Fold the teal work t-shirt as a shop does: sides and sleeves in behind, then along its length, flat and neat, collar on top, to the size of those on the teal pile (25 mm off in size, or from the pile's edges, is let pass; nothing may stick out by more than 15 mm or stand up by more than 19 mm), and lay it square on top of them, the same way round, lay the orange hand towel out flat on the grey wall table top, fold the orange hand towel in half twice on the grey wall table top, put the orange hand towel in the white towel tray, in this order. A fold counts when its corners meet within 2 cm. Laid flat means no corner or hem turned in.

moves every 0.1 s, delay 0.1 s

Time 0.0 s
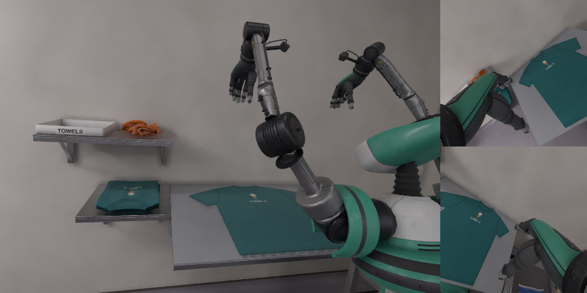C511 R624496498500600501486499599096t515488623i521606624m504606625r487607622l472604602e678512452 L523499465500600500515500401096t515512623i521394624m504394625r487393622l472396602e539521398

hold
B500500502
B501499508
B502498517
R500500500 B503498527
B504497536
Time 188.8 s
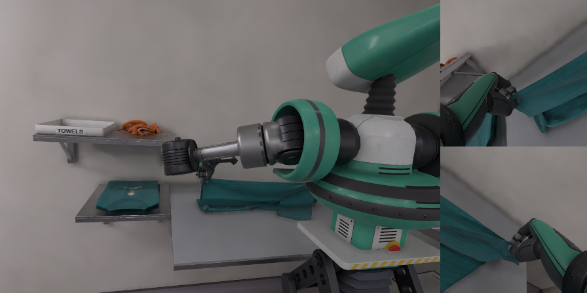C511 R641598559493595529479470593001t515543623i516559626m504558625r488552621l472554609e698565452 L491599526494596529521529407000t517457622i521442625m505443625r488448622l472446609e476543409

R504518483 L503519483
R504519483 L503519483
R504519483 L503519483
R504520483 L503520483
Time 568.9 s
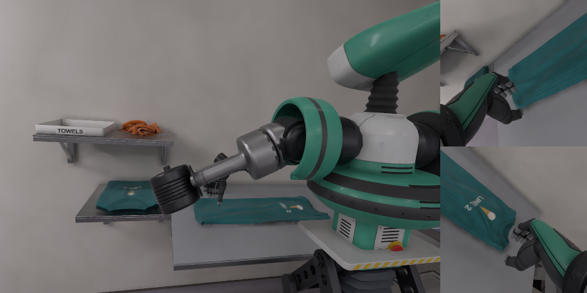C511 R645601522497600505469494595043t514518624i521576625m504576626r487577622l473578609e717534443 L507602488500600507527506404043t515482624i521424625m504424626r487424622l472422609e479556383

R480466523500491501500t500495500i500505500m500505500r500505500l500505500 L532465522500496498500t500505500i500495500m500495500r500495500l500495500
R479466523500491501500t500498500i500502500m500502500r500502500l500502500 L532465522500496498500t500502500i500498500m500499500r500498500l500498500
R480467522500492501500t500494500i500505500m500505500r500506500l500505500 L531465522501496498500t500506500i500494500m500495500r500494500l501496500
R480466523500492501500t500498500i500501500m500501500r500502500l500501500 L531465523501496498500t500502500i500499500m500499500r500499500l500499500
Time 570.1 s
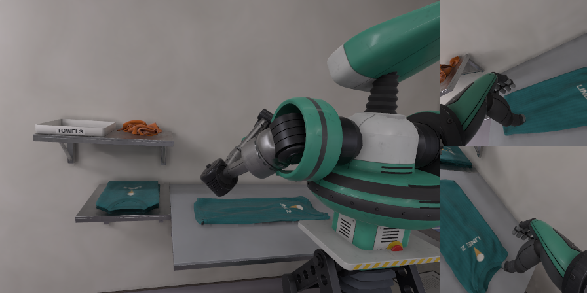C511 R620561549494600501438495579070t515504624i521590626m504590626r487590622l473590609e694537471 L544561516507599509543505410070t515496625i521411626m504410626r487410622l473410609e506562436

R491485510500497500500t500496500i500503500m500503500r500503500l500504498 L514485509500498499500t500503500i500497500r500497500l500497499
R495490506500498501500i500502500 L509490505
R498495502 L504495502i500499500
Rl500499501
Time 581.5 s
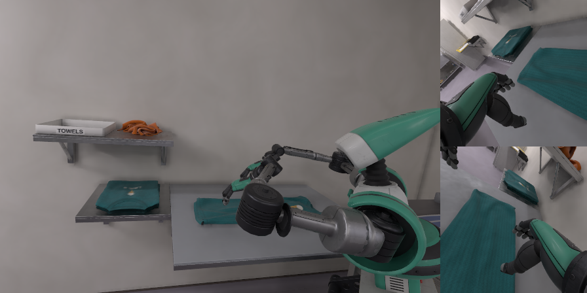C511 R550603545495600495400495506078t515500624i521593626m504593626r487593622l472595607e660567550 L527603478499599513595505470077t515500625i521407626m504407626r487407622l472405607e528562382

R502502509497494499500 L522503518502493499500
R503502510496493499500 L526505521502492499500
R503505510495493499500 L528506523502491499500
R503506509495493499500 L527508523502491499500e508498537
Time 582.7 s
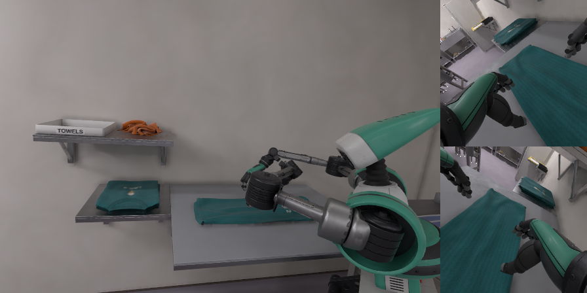C511 R554612554501598480402497481078t515500624i521593626m504593626r487593622l472595607e657572550 L554613504497598519600503502077t515500625i521407626m504407626r487407622l472405607e538565421

R503513501500496500500 L515514518500494500500
R503517500500496500500 L515518518500494499500
R503519500500497500500 L513519518501494500500
R503520500500498500500 L511519516501495500500
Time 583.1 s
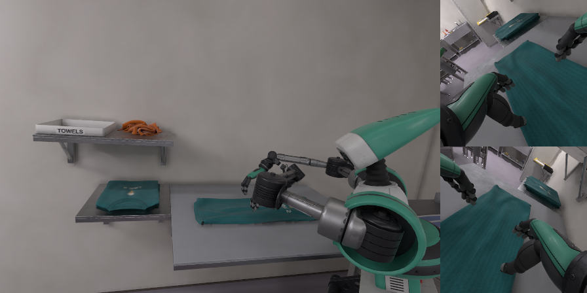C511 R555618554502598480403497475078t515500624i521593626m504593626r487593622l472595607e657574550 L559620512495598519599503511077t515500625i521407626m504407626r487407622l472405607e545568431

R503518499500498500500 L509518513500496500500
R502514499 L507515511500497500500
R501510499500499500500 L505511507
R501506499 L503506504501499500500
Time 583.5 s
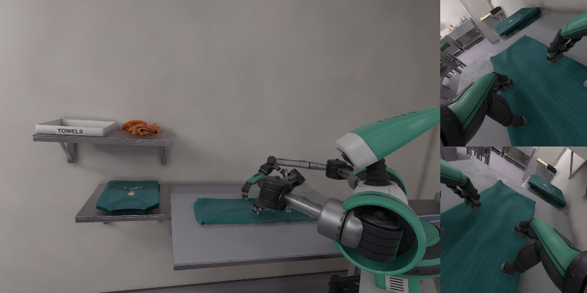C511 R556625554503598480404497473078t515500624i521593626m504593626r487593622l472595607e657577550 L562627518494598519599503517077t515500625i521407626m504407626r487407622l472405607e551573438

R500502499
hold
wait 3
R500499499 L499500500
hold
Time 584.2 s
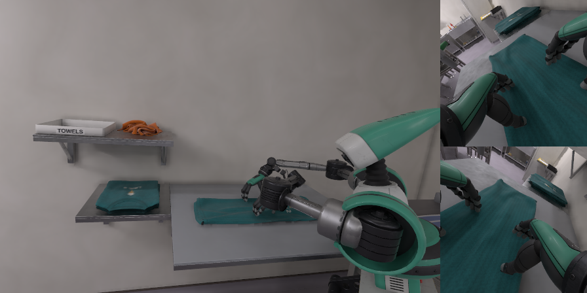C511 R556626554503598480404498473078t515500624i521593626m504593626r487593622l472595607e657577550 L563628518494598519598503517077t515500625i521407626m504407626r487407622l472405607e552574439

hold
hold
R500502499499499500500 L501501500
R500504498499498500500 L501503501
R500506497 L501504501500501500500
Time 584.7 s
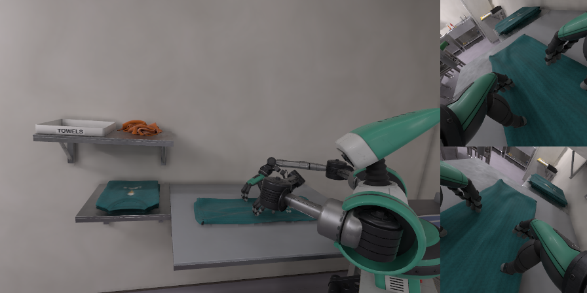C511 R556626554503598480404497472078t515500624i521593626m504593626r487593622l472595607e657577550 L563628518494598519598503517077t515500625i521407626m504407626r487407622l472405607e552574439

R500505497 L500503501
R500504498 L500503500
R500502499
hold
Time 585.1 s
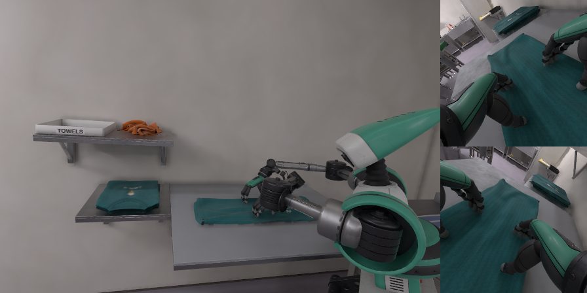C511 R556628553503598480404497471078t515500624i521593626m504593626r487593622l472595607e656578550 L563630519494598519599503516078t515500625i521407626m504407626r487407622l472405607e552575439

L500500500
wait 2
R501501500 L500500500
R501502500 L500501500
R500503499 L500503500
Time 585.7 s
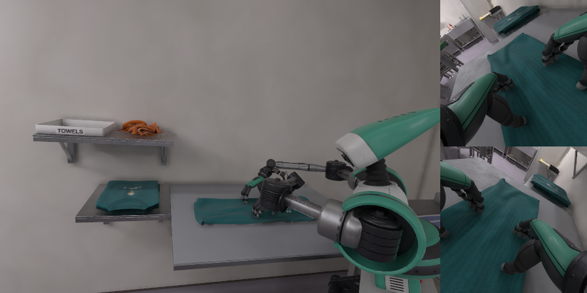C511 R556629553503598480404497471078t515500624i521593626m504593626r487593622l472595607e656578550 L563630519494598519599503516078t515500625i521407626m504407626r487407622l472405607e552575439

R500503499 L500503501
R500504498 L500503501m500499500
R501504499m501501500 L500503501
R501504499 L501504500m500499499
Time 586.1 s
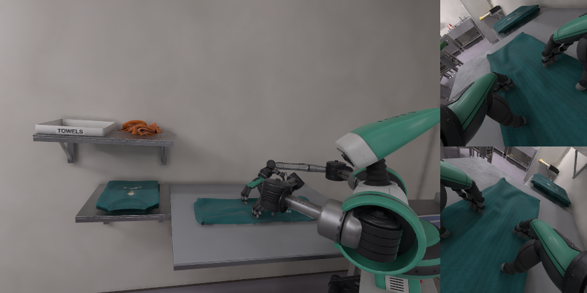C511 R556630552503598480404497471078t515500624i521593626m504593625r487594622l472595607e657579550 L562631519494598519599503517078t515500625i521407626m504407626r487407622l472405607e552576440

R500504499r501500500 L500503500
R500504499 L500503501
hold
Rr500500499 Lt500501500
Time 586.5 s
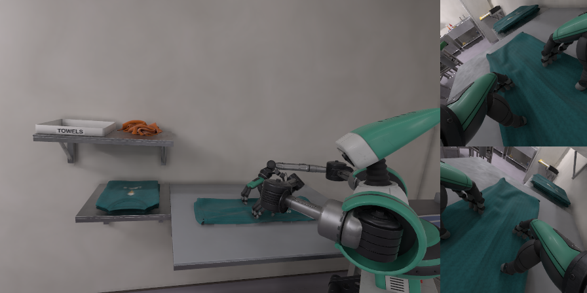C511 R556630552502598480404496471079t515500624i521593626m504593625r488594622l472595607e657579550 L563632519494598520599503517078t515499625i521407626m504407624r487406622l472405607e553576440

R500505499t501501500 L500503500
Lm500500501
hold
R501504499m499501500 L500504501
Rr500500501 L500504501500500499500
Lt500501499m500499501
Rr500500501
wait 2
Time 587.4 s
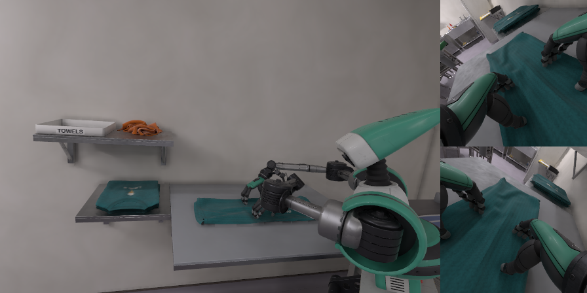C511 R556630552502598480404496471078t515500624i521593626m504594625r488594622l472595607e657579550 L563632519493598520599503517078t515500624i521407626m504407625r487406622l472405607e553576440

Rm500500501 Lr500500499
Rt500501500i500499500 Lm500500502
R500505499 L500503501500500500500t500500501
R500505499499500500500r499499500 Lm499500501
Rt500502501 L500504501500500500500
Rm500500501 Lr500500501
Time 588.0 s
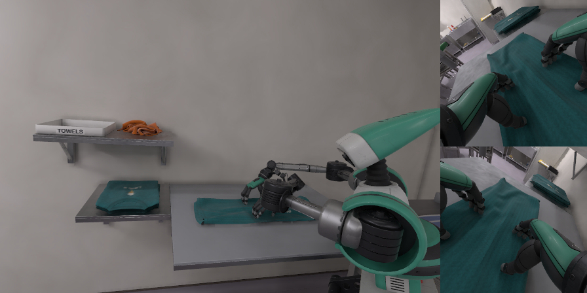C511 R556630552502598480404496471078t515500624i521593626m504593625r488594622l472595607e657579550 L563632519492598519598504517078t515500624i521407626m504407626r487406621l472405607e553576440

Lt500497500i500501500r500505501l500504502
Rt501502500 Lt500492500i500503500m500501499
Rt501503500i500499500m500499500r500495500l500498501 Lt501490500i500505500m500502499r500504500
Rt501507500i500497500m500498499l500495502 Lr500502500l500502501
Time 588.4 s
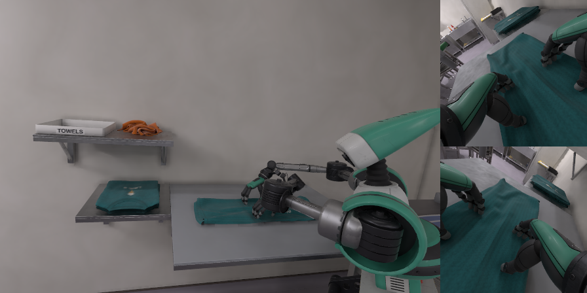C511 R556630552502598479404495471078t515500625i521593626m504593626r487593622l472595607e657579550 L563632519492598520598504517076t515498625i521408626m504406625r487410622l472408608e553576440

Rt500510501i500495501m500496500r501495500 Lt500494500i500503500m500504500r500503500l500503501
Rt500508500i500496500r500496500l500496501 Lt500497500i500502500r500504500l500504501
Rt500505500r500495500l500497500 Lt499498500m500504501r500504500l500504500
Rt499501500l500498500 Lt499499500r500504500l500501500
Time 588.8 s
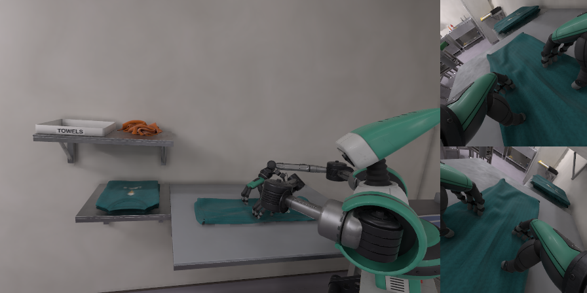C511 R556630552502598479404496471069t516506625i521588626m504591625r487589622l473589609e657579550 L563632519493598520598504517067t516492625i521412626m504409625r487413622l472412609e553576440

Rt499504500i500498500m500496500r500495500l500497500 Lr500502500l500501500
Rt499503500 Lt499501500m500501500r500497500l500497500
Rt500508500i500496500m500496500 Lt499499500r500499500l500499500
Rt500514500i500493500m500495500r500497500l500498500 Lt499494500i500503500m500502500r500501500l500501500
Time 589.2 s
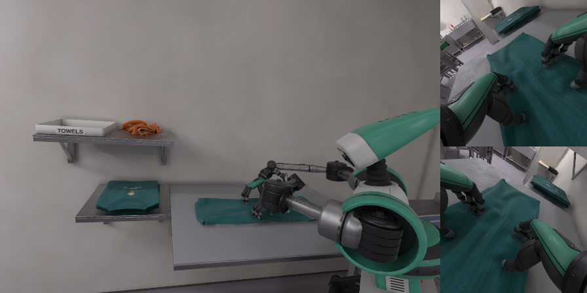C511 R556630552502598479404496471065t516507625i521586626m504588625r487585622l473585609e657579550 L563632519492598520598504517067t516493624i521412626m504409625r487414622l472412609e553576440

Rt500512500m500495500r500497500 Lt500490500i500504500m500503500
Rt499508499m500495500r500495500l500496500 Li500504500
Rt499504499i500496499m500493500r500493500l500494500 Lt500484498i500508499m500506500r500503500l500502500
Rr500492500l500494500 Lt500484498i500509499m500507500r500504500l500503500
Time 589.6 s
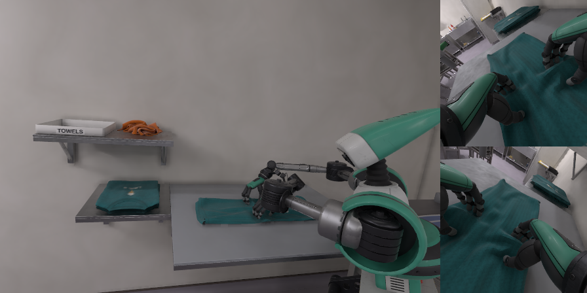C511 R556630552502598479404496471050t516517625i521579626m504584625r487581622l473582609e657579550 L563632519493598520598504517058t516486625i521416625m504411625r487416622l472414610e553576440

R501506501t499501500i500498500r500495500 L499504500t500481497i499512499m500509500r500505500l500505500
Rt499498500i500502500m500499500r500500501l500501500 Lt500489498m500509500r500506500l500507500
Rt499496500i500504500m500501500r500504500l500505500 L500504501t500497500i500505500m500508500r500507500l500507500
Rt499495500r500505500l500506500 L501504501t499503501m500507500r500507500l500507500
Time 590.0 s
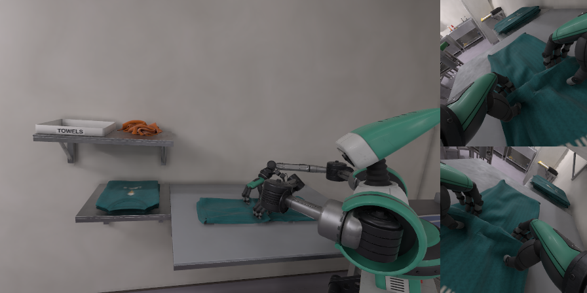C511 R556630552501598479404495471047t516517624i521578625m504580625r488577622l473578609e657579550 L562632519492598520598505517030t516468622i520427625m504419624r488422622l472421610e553576440

Rt499495500m500501500r500505500 Lt499505501r500506500l500505500
R501505500t499498501i500500501m500501501r500502500l500500499 Lt499504501m500504501l500504500
Rt499501500i500499500r500497500l500495500 Lt499504501i500499501m500502501l500501500
Rt500507500i500496500m500499500r500496500 Lt499507501i500497501m500500501r500497500l500497500
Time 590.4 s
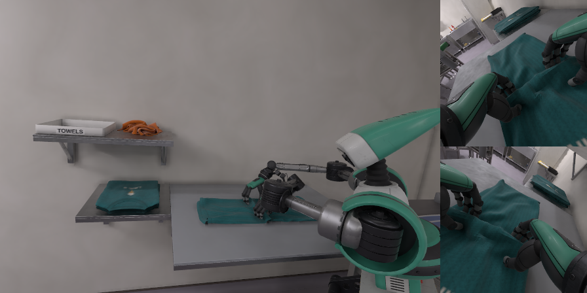C511 R556630552501598479404495471051t515515624i521581626m504581625r488579621l473582609e657579550 L562632519492598519598505517031t516472623i521429625m505423624r488429622l472427610e553576440

R501506500t500511499i500494500m500498500 Lt500511501i500494501m499499501r500494500l500493500
Rt500513499i500494500m500497500l500498500 Lt500511501r500493500l500493500
Rt500509499m500496500r500496500l500497500 Lt500510501i500495500r500494500
Rt500504499i500497499m500496500r500495500l500496500 Lt499508501i500496500m500499501r500495500
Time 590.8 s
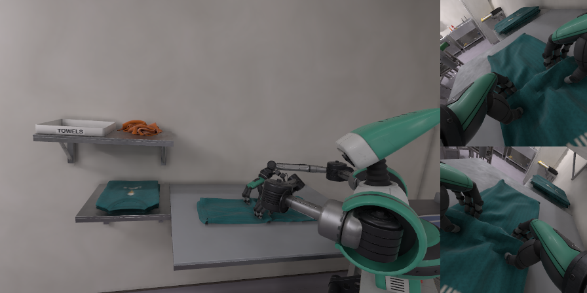C511 R556630552501598479404495471038t516525624i521575625m504579625r488577621l472578609e657579550 L563632519492598520598505517043t516481624i521424626m504422625r488423622l472421610e553576440

Rt500501500r500494500l500495500
Rt499499500i500499500m500497500 Lt499502500i500499500r500499500l500498500
Rt499498500l500499500 Lt499498500i500501500r500506500l500504500
Rt499496501i500501501m500499501r499500500l500502500 Lt500490499i500505499m500502500r500507500l500506499
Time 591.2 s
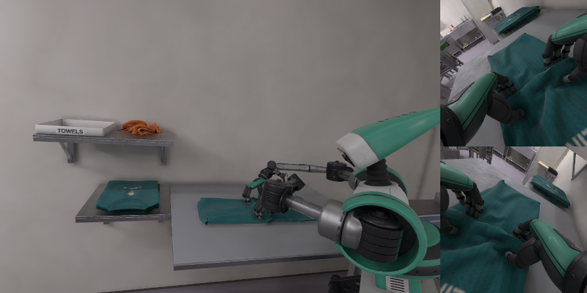C511 R556630552501598479404495471034t516526624i521573625m504575624r488572621l472572609e657579550 L563632519492598520598504517048t516484625i521421626m504422625r488420622l472419610e553576440

Rt499494501i500502500r500503500l500504500 L500504500t500483497i500509498m500504499
Rt500497501i500500501m500501501r500501500l500502500 Lt501479495i500511498m500505499r500503500
R501506501t500499500i500499500r500499501l500499500 Lt502476493i500513498m500508499r500503500l500502500
Rt500504499i500496499m500499500r500496501l500496500 Lt501484496m500508500r500504500l500503500
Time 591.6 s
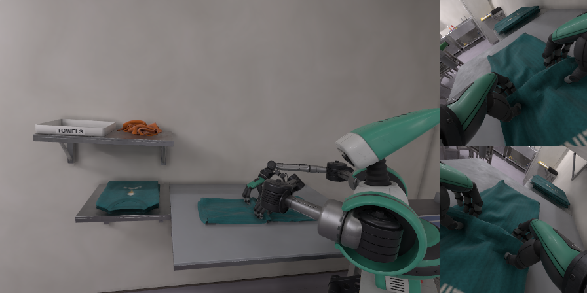C511 R556630552501598479404495471037t516523624i521574626m505575625r488573621l472575609e657579550 L562632519492598520598504517024t516467621i521431624m504425624r488427622l472426609e553576440

Rt500509499i500494499m499498500l500496500 Lt500494499r500505500l500505500
L500504501t499502501i500502500r500506500l500506500
Rt501514497i500493499m500496500 Lt499504502m500503501r500506500l500506500
Rt501518494i500490498m500494499r499496500l500497500 L501504501t499506503i500500501
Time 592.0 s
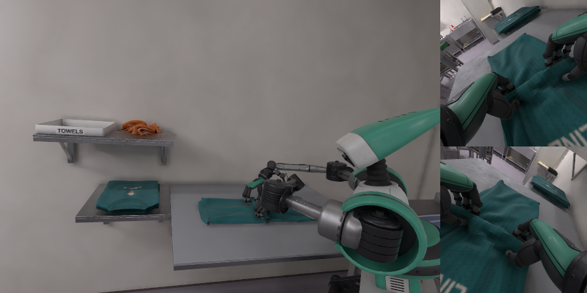C511 R555630552501598479404495471027t516530623i521569625m504573625r488571622l472571609e657579550 L562632519492598520598505517012t516461620i521436624m504431624r488433622l472431609e553576440

Rt502522492i499487497m500492499 Lt500499500i500503500m500503500
Rt501516494m500493499r500495500l500496500 Lt501495499i499504500m500504500r500502500l500501500
Rt502516493i499488496m500493498r500496500l500497500 Lt502485495i499509498m500506499r500502500l500502500
Ri500487496r500496500l500496500 Lt502485494i499509497m500506499
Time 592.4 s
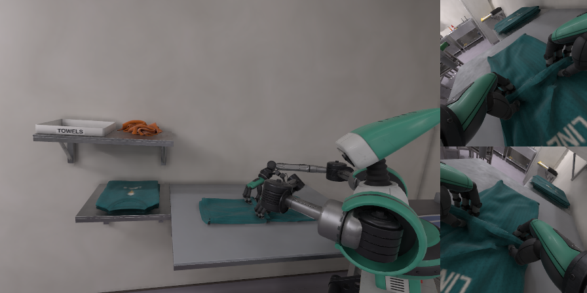C511 R555630552501598480404495471007t517543620i520563624m504567624r488566621l472568609e657579550 L562632519492598519598505517011t516462622i521438624m505434624r488436621l472434609e553576440

Rt502517492i500486495m500493498r500497500 Lt502480491i500512496m500507498r500502500l500502500
Rt502517492r500497500 Lt502480491i500513496m500507499r500503500l500502500
Rt502518492i499485495m500494499r500497500l500498500 Lt503480491
Rm500493498 Lt503480490i499514495m500507498l500502500
Rt502518491i500484495r500497500l500498500 Lt503479490i499515495m500508498r500503500l500503500
Rt502519491i500483495m500493498r500496500l500498500 Li499516495
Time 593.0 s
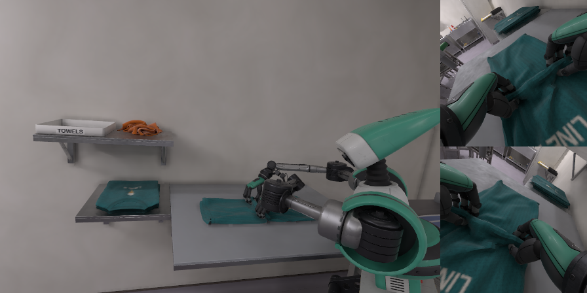C511 R555630552501598479404495471005t517544620i520563624m504565624r488563621l472564609e657579550 L562632519492598520598505517004t516458621i521439624m504438624r488439622l472438609e553576440

Rm500493498
Ri499483494m500492498r500497499 Lt503477489i499516494m500508498r500503500l500501500
Rt502521490i499482494r500496499l500498500 Li499517494l500502500
Lm500508497
Ri499482493m501492497 Lt503476488m500509497r500503500
Rt502522489i499481493l501499500 Li499518493l500501500
hold
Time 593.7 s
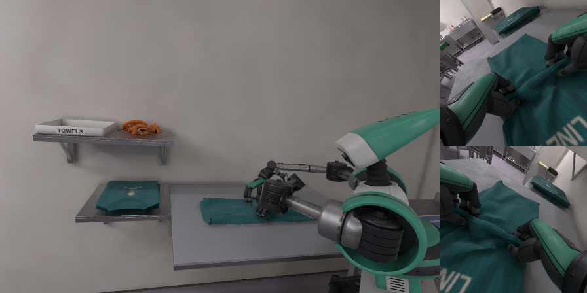C511 R555630552501598479404495471004t517544621i521562626m504563624r487560621l472560609e657579550 L562632519492598520598505517003t516458622i521439625m504440624r488442622l472442609e553576440

hold
Rm500491498l500499500 Lt503475488
hold
Rm500491497
Ri499480493r500497499 Lt503475487m501509497r500502499l500501500
hold
Rt502523488 Li499519493
Ri500480492l500499500 Lr500502500
hold
R501504501500501497500 L500504500500502498500
R501501501500501495500 L500502500500503497500e494507495
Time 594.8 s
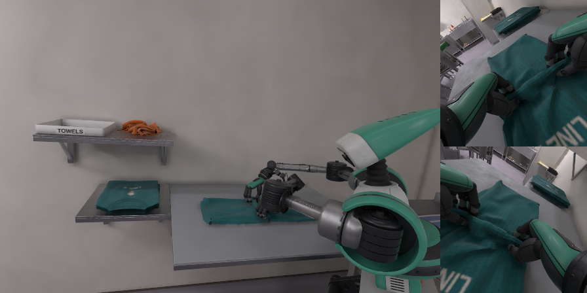C511 R555630552501598479404495471003t517544621i521562626m504562625r487559621l473558609e657579550 L562632519492598520598505517003t516458622i519439625m504440625r488444622l472443609e553576440

R500497501500501495500 L500497500501502495500
R500492501500500495500m501491497 L499492500501501495500t503474487
R499486501501500494500 L499486500501501494500m501510496l500501500
R499482500502499493500t502524488 L500482499501501493500i501519493r500502500
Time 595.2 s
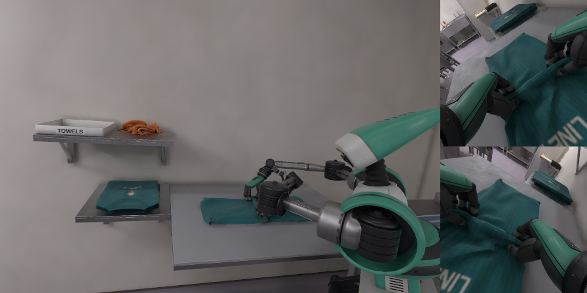C511 R556628552508598479404502472003t517544621i522561626m504561625r487559621l473558609e655578550 L562630519498598521599499514003t516458622i519440625m504440625r488445622l472443609e551577438

R498479499502499493500 L499479499501501493500
R499478500502499493500 L498479499501501494500e494486494
R498477500501499494500t502525487i498480492l500499500 L498478499501501494500i498520492e495483495
R499476500501499494500m500491496 L499477499501501494500r500501499e495481494
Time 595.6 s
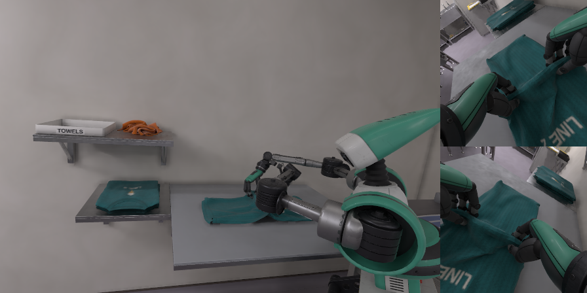C511 R556620552517597482405512471003t517544622i522561626m505561625r487559621l473558609e651574549 L562622519508597523599489512003t517458622i522440626m505440625r487446622l472444609e548574436

R499476500501498494500 L499476500501501494500t503473486e496480494
R499475500502499494500 L499475500501501494500t503473486m500510496e497477494
R498475499502499494500 L499475499500501494500e498476493
R498474499501499494500 L499475499500501494500e499476493
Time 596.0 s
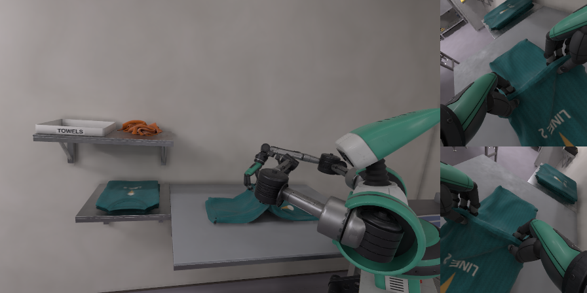C511 R555610553525596485407520470003t516544622i519562626m504561625r487558621l472557609e645570548 L562612519516596524598481511003t516458622i519440626m504440625r487446622l472444609e546566433

R498474500501499495500 L499474500501501494500e500478494
R499474500501499495500 L499474500501501495500l500501500e500484495
R499474500501499495500 L499474500501501495500e500489496
R499474500501499496500 L499474499500501496500
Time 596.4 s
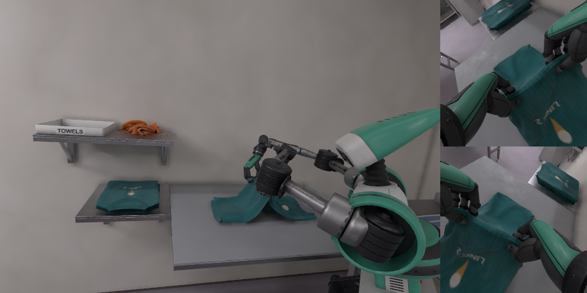C511 R555599553532594486409527469003t516544622i519561626m504561625r487558621l472557609e640565546 L562601519523594525596474509003t516458622i519440626m504440625r487446622l472445609e546557431

R499473500501499497500 L499474499500501496500
R499474500501499497500 L500474500
R499473500 L500474500
R499474500 L500474500e505483499
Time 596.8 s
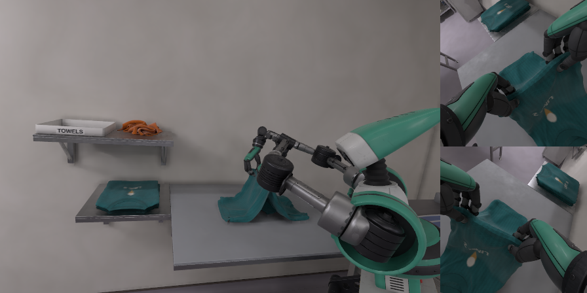C511 R555589553536592488410531468003t516544622i519561626m504561625r487558621l472557609e634560544 L562591519528593525595469508003t516458622i519440626m504440625r487446622l472445609e547554430

R500473500500502500500 L499474499500501500500e507478495
R501473499500503500500e497486495 L499473499500502500500e509474495
R502473499500503501500 L498473499500503501500e510475495
R502472500500504501500 L497472499500504502500e511475494
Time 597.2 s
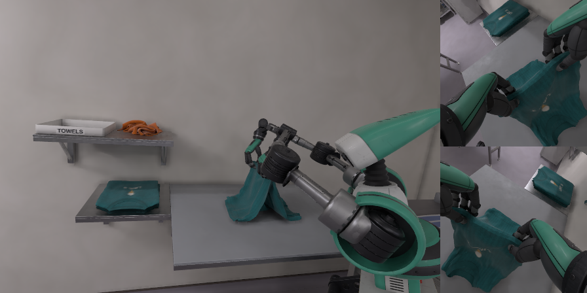C511 R555578552536592487410531471003t516544622i519561626m504561625r487558621l472557609e632555541 L562580519528593524595469507003t516458622i519440626m504440625r487446622l472445609e550546429

R503473500500505502500 L497473499500504502500e510480495
R503473500500506502500 L497474499500505502500m500510496e508485496
R503474500500506502500 L496475499500505502500e506489496
R503476500500506502500 L496477499500505503500r500501500
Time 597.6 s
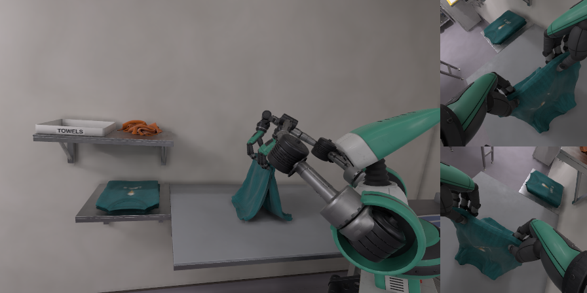C511 R556567553532593484407528477003t516544622i519561626m504561625r487558621l472557609e632550540 L560569519527594522596472500003t516458622i519440626m504441625r487446622l472445609e554538427

R503478499500506503500 L496478499500505503500
R503480499500506504500 L497479499500505503500
R504481499500507504500 L497481498500506504500e507488495
R504481499500508505500 L496482498500506505500e508485493
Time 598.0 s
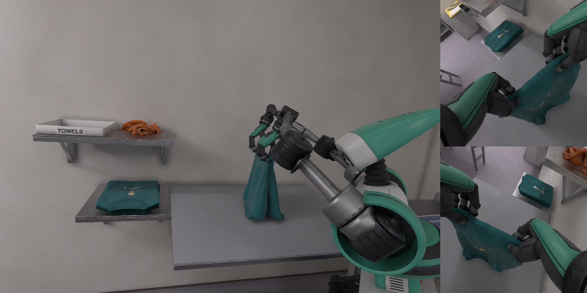C511 R557559552527595481404524485003t516544622i519561626m504561625r487558621l472557609e634547539 L559561518525595520597476494003t516458622i519440626m503441625r487447622l472445609e556534427

R505482498500509506500 L495482498501506506500e506487493
R506482497500509507500 L496482498501507507500
R506484497500510507500 L496484497501507507500
R505484497501510507500 L495484497501507507500
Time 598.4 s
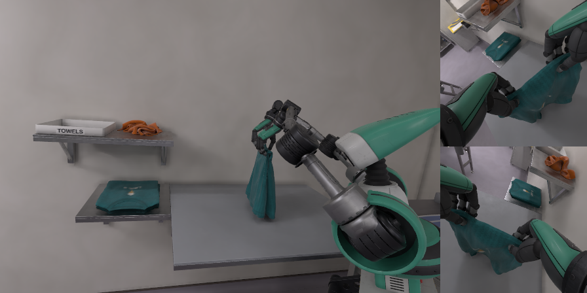C511 R559552551516596478401516497002t516544622i519561626m504561625r487558621l472557609e640545541 L557554517518597519598485484002t516458622i519440626m503441625r487447622l472445609e559529424

R505485496501510507500 L495485497502507507500
R505485495501509507500 L495486497502507508500
R505485495501509508500 L496486497502507508500
R505486495502509508500 L495486496502507507500
